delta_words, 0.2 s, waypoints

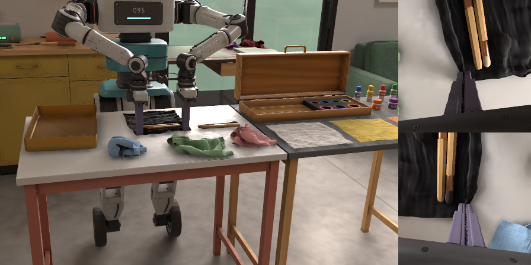R -208 605 1634, 1 100 0, 28 0 -96, 2. L -35 605 1695, 0 100 0, -28 0 96, 2. Base. Camera 618, 1 35 94, 100 -3 0

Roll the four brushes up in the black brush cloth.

R left 1 down 1 tipnear 1 close 2 L down 1 away 1 tipnear 1 close 2 B500500500
